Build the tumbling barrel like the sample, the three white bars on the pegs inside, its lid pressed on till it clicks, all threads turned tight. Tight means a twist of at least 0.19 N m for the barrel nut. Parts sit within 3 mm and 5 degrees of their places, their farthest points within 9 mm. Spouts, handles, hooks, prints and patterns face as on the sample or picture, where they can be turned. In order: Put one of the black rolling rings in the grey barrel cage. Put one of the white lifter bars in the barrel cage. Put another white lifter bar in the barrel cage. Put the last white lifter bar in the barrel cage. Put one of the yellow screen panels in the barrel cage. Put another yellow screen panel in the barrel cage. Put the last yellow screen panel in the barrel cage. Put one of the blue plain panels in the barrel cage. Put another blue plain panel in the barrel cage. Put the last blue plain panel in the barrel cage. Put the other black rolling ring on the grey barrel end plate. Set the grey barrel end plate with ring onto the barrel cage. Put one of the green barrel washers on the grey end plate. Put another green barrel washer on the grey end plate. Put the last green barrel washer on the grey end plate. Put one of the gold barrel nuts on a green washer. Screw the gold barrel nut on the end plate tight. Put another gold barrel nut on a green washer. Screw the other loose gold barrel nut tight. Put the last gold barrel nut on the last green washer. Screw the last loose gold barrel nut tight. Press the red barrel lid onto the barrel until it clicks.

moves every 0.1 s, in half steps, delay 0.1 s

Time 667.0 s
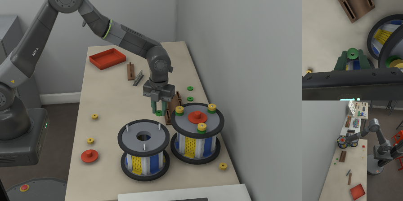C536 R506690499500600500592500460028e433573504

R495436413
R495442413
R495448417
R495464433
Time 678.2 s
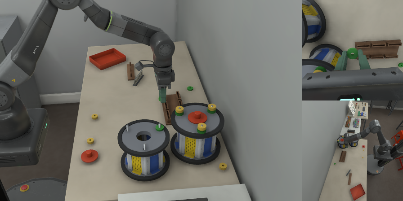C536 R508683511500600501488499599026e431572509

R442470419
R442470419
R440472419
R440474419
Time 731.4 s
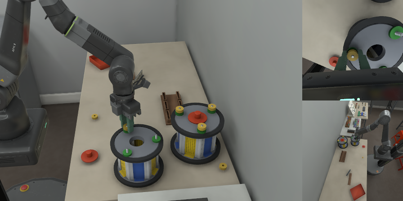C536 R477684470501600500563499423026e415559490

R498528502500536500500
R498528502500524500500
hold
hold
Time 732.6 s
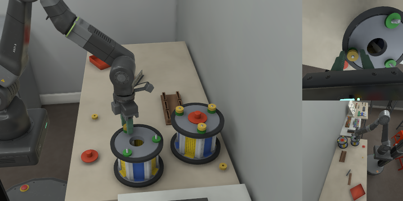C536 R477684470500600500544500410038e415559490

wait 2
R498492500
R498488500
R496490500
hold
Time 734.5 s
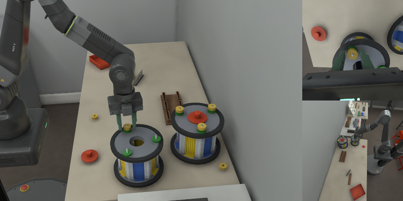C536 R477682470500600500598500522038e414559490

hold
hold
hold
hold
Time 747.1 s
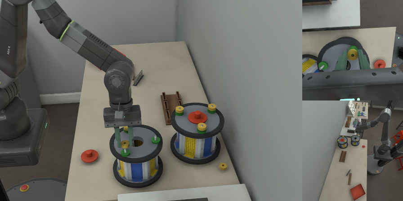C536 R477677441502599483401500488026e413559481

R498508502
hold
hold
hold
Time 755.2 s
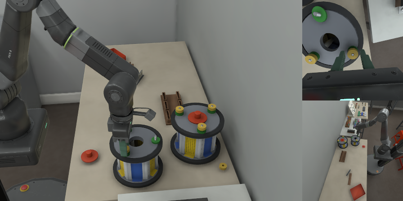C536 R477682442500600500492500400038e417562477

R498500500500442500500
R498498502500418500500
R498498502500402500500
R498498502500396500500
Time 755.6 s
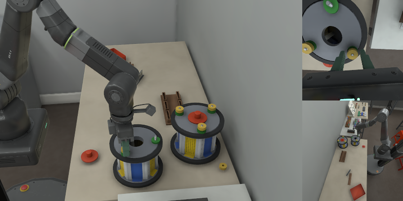C536 R477682442499600500530500405038e417562477

R498498502500394500500
R498498502500392500500
R498498500500392500500
R498498500500392500500
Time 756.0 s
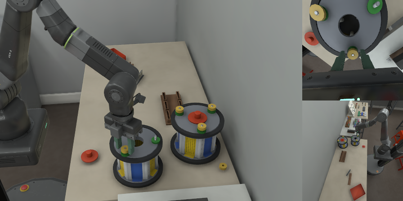C536 R477682442499600500584500446038e417562477

R498498500500394500500
R498498502502394500500
R498498502500392500500
R498500502500392500500
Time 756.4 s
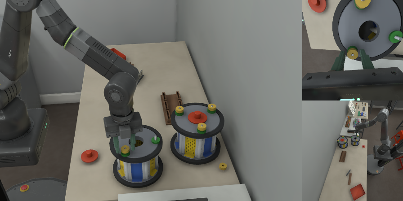C536 R477682442500600500594500534038e417562477

R498498502500394500500
R498498500500394500500
R498498500500392500500
R498498502500392500500
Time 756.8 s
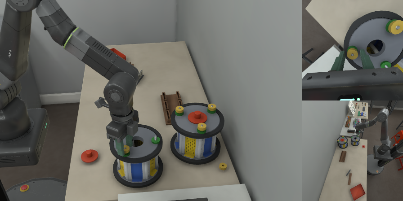C536 R477682442500600500540500591038e417561477

R498498502500394500500
R498498502500394500500
R498500502500392500500
R498500502500392500500
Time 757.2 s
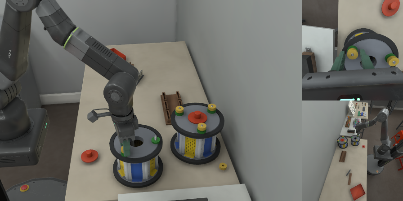C536 R477682442500600500462500592038e417561477

R498498500500392500500
R498498500500394500500
R498498502500394498500
R498498502500392498500
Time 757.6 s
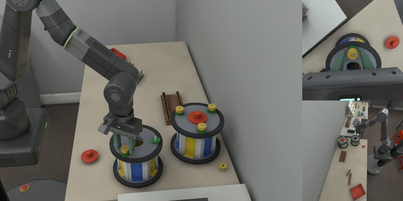C536 R477682442500600500407500536038e417562477

R498498502500392500500
R498498500500394500500
R498498500500396500462
R498498502500410500500
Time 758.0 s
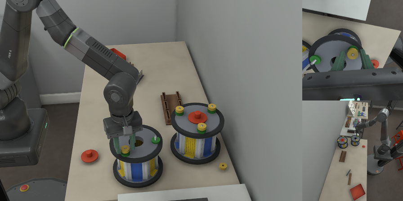C536 R477682442500600501406500466038e417562477

R498498502500432498500
R498498502500462498500
hold
R498498502500498500500
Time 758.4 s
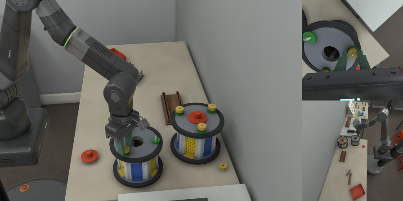C536 R477682442500600501443500418026e417562477

hold
hold
hold
hold
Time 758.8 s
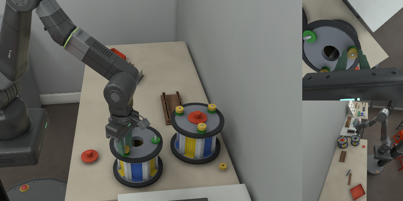C536 R477682442500600501444500417026e417562477

hold
R498498502500528500508
R498498502500558500500
R498498500500580500500
R498498500500598500500
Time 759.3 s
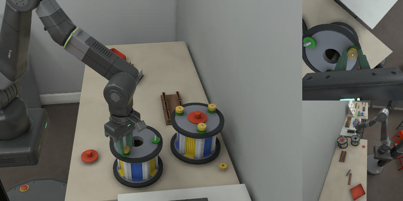C536 R477682442500600501427500431026e417562477

R498498500500606500500
R498498502500606500500
R498498502500606500500
R498498500500608500500
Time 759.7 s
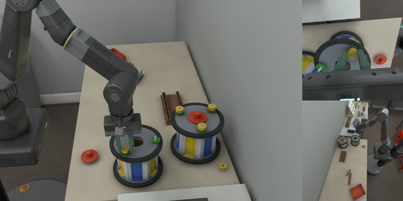C536 R477682442500600501400500491027e417561477

R498498500500608500500
R498498500500608500500
R496498500500606500500
R496498502500606500500
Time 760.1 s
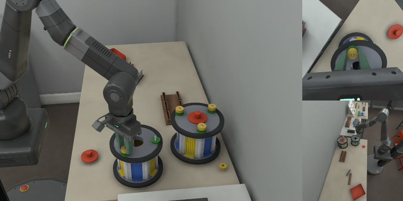C536 R477682442501600500432500573027e416561477

R496498502500608500500
R496498502500608500500
R496498502500608500500
R496498502500608500500
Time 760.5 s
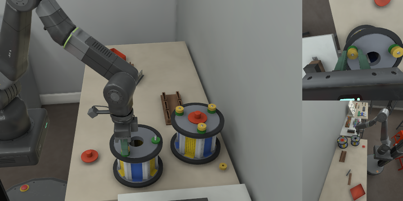C536 R477682442501600500506500600027e416561477

R496498502500606500500
R496498502502606500500
R496498502502608500500
R496500502500608500500
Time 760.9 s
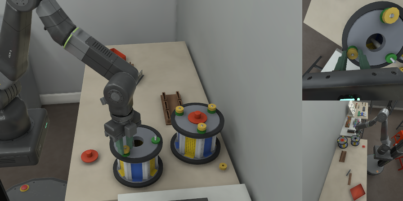C536 R477682442500600499576500565027e417561477

R496500502500606500500
R498500502500606500500
R498500502502608500500
R498500502502608500500
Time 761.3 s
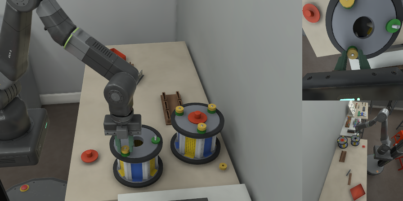C536 R477682442500600499599500489027e417562477

R498500502500608500500
R498500502500608500500
R498500502500606500500
R498500502500604500511
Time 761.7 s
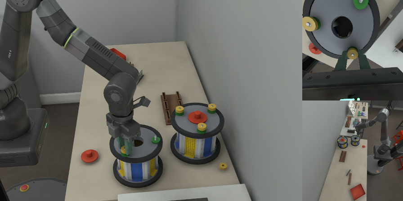C536 R477682442500600500560500420027e417562477

R498500502500590500500
R498500502500568500500
R498500502500538500500
hold
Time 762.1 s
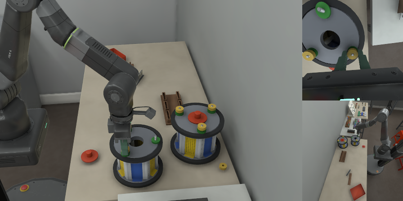C536 R477682442500600500498500400027e417562477

R498498500500502500500
hold
hold
R498498502
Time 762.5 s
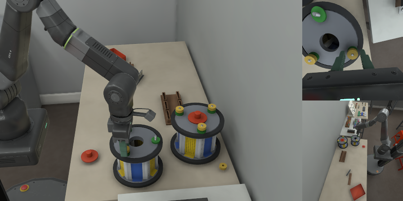C536 R477682442500600500492500400038e417562477

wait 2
R498498502500472500500
R498498502500442500500
R498498500500418500500
R498498500500402500500
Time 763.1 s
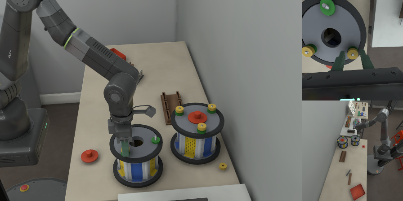C536 R477682442500600500521500402038e417562477

R498498502500396500500
R498498502500394500500
R498498502500392500500
R498500500500392500500
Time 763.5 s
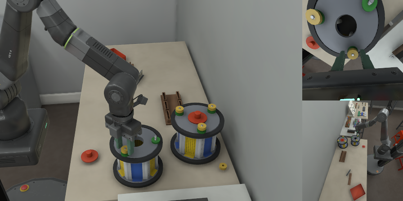C536 R477682442499600500584501446038e417562477

R498500500500392500500
R498498502500394500500
R498498502500394500500
R498498502500392500500
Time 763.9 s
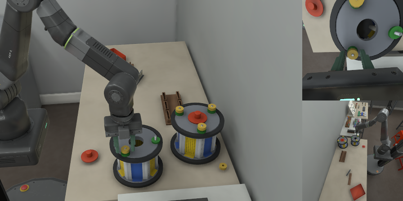C536 R477682442499600500597501524038e417562477

R498498500500392500500
R498498500500394500500
R498498502500394500500
R498498502500392500500
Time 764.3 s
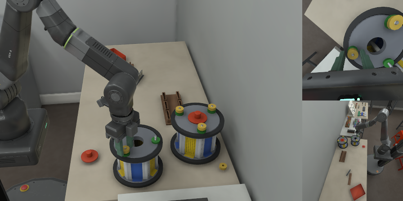C536 R477682442500600499550501587038e417562477

R498498502500392500500
R498498500500392500500
R498498502500394500500
R498500502500394500500
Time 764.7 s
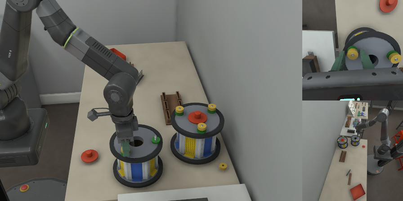C536 R477682442500600500471500596038e417562477

R498500502500392500500
R498498500500392500500
R498498500500394500500
R498498502500394500500
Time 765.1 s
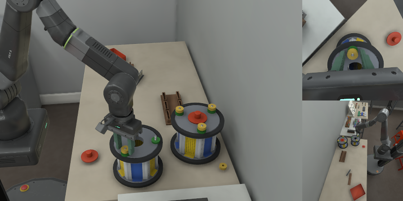C536 R477682442500600500411500545038e417562477

R498498502500392500500
R498498502500392498500
R498498502500392498500
R498498502500396500462
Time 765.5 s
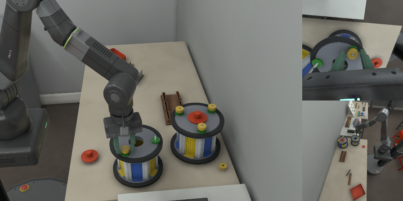C536 R477682442500600500403500476038e417562477

R498498500500412500500
R498498500500432500500
R498498502500462500500
R498498502500486500500
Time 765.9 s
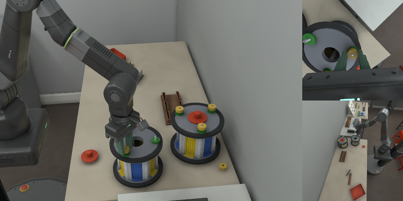C536 R477682442500600501442500419026e417562476

hold
hold
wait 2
R498498502500528500508
R498498502500558500500
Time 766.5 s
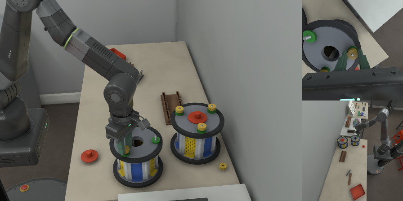C536 R477682442500600501444500417026e417562476

R498498502500582500500
R498498502500598500500
R498498502500606500500
R498498502500608500500
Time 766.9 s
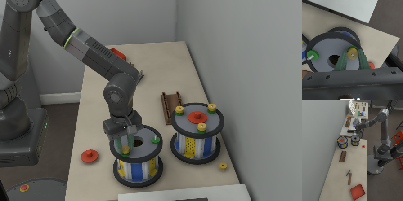C536 R477682442500600501408500462027e417562477

R498498502500606500500
R498498502500606500500
R498498502500608500500
R498498502500608500500
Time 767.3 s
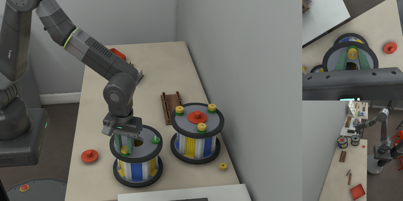C536 R477682442501600500408500540027e417562477

R498498502500608500500
R498498502500608500500
R498498502500606500500
R498500502500606500500
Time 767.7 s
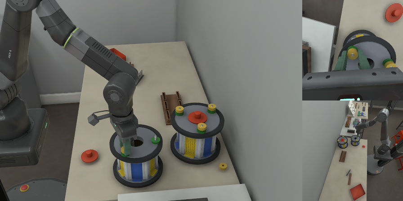C536 R477682442501600500467500594027e417562477

R498500502500608500500
R498500502500608500500
R498500502500608500500
R498500502500608500500
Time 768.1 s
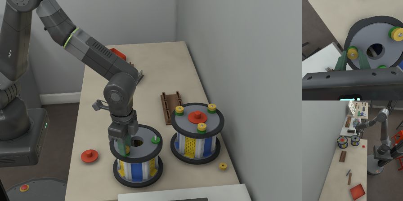C536 R477682442500600499545501589027e417562477

R498500502500606500500
R498500502500606500500
R498500502500608500500
R498500502500608500500
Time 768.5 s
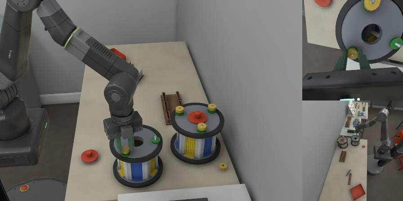C536 R477682442500600499596501529027e417562477

R498500502500608500500
R498500502500608500500
R498500502500606500500
R498500502500606500500
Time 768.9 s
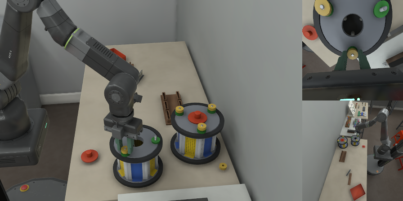C536 R477682442499600500586501450027e417562477

R498500502500608500500
R498500502500606500511
R498500502500590500500
R498500502500568500500
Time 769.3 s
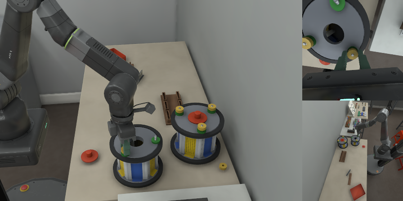C536 R477682442499600500524501403027e417562476

R498498502500538500500
hold
R498498500
hold
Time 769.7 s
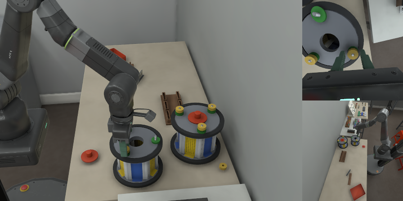C536 R477682442499600501492501400038e417562476

hold
hold
R498498502500474498500
R498498502500444498500
R498498500498420500500
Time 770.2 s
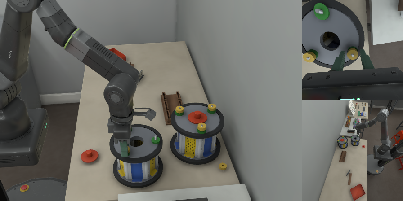C536 R477682442500600501506501400038e417562476

R498498500498402500500
R498498502500394500500
R498498502500394500500
R498498502500394500500
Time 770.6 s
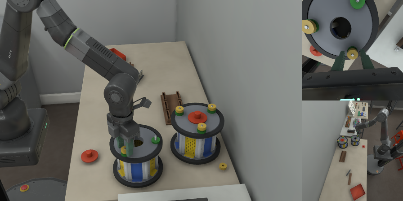C536 R477682442500600500571500430038e417562477

R498498502500394500500
R498498502500394500500
R498500502500396500462
R498500500500412500500
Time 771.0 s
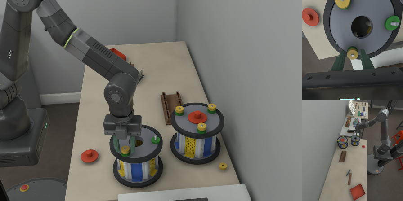C536 R477682442500600500600500502038e417562477

R498498500500432500500
R498498502500462500500
R498498502500486500500
R498498502500498500500
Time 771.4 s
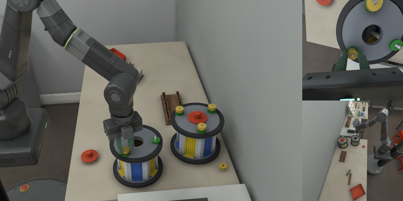C536 R477682442500600500591500542026e417562477

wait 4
R498502502
R498506502
R498510502
R498516502
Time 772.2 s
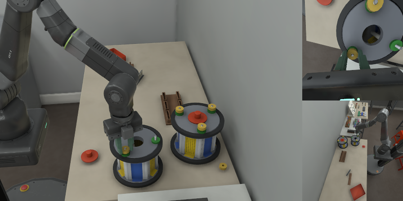C536 R477682442500600500590500543026e417562477

R498520502500504500500
R498520502500518500500
R498520502500534500500
R498520502500550500500
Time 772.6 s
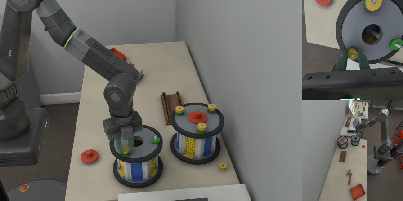C536 R477682442500600500593500538026e418562477

R498520502500560500500
R498520502500556500500
R498520502502544500500
R498520502502526500500
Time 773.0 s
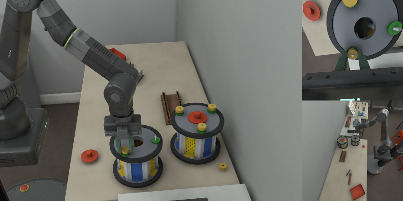C536 R477682442500600499600500500026e417562477

hold
hold
R498520502500518500500
R498520502500534500500
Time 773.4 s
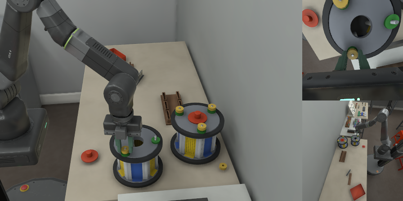C536 R477682442500600500599500489026e417562477

R498520502500540500500
R498520502500538500500
R498520502500524500500
hold
